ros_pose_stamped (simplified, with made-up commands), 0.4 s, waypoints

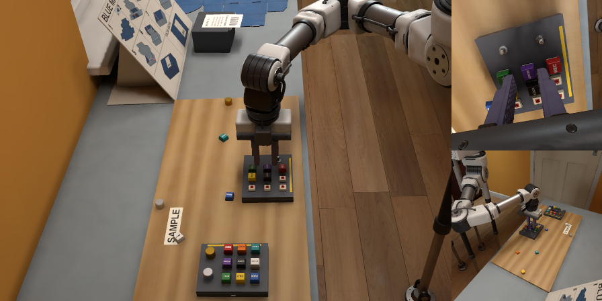R 602 -5 70, 0 0 -100, -100 5 0, 27. Base. Camera 570 855 885, 10 -73 -67, -99 -5 -9
pose: {position: {x: 0.6020, y: -0.0051, z: 0.0698}, orientation: {x: -0.689, y: 0.725, z: 0.000, w: 0.002}}
gripper: {position: 0.0267}
base: {forward: 0.0000, left: 0.0000, turn_left: 0.000}

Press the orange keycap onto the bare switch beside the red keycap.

pose: {position: {x: 0.6132, y: -0.1676, z: 0.0567}, orientation: {x: -0.596, y: 0.803, z: 0.002, w: -0.001}}
base: {forward: -0.0001, left: -0.0002, turn_left: 0.000}
